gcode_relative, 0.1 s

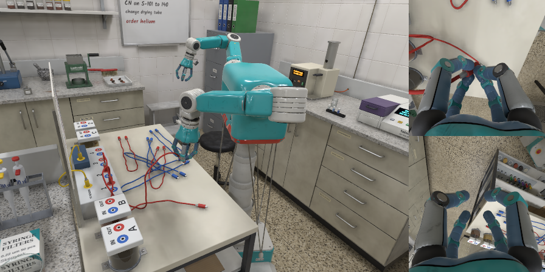R 330 -443 245, 29 0 -96, 1 100 0, 34, tips 0 -24 124, 24 0 123, 0 24 123, -24 0 123. L 340 403 173, 12 -5 -99, -26 -96 2, 3, tips 0 2 119, 14 0 120, 0 -14 121, -6 0 121. Base. Camera 366 1202 649, -10 -89 -44, -99 10 4

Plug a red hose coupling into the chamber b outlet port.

T1 G91 G1 X0.0 Y0.0 Z0.0 A0.0 B0.0 C0.0 S33.9
T2 G91 G1 X23.9 Y16.0 Z3.3 A2.3 B-3.4 C-0.9 S0.0
T2 M100 (thumb) 0.0 -2.5 -4.0
T2 M100 (index) -3.0 0.0 -5.5
T2 M100 (middle) 0.0 3.0 -5.5
T2 M100 (ring) 2.0 0.0 -6.5
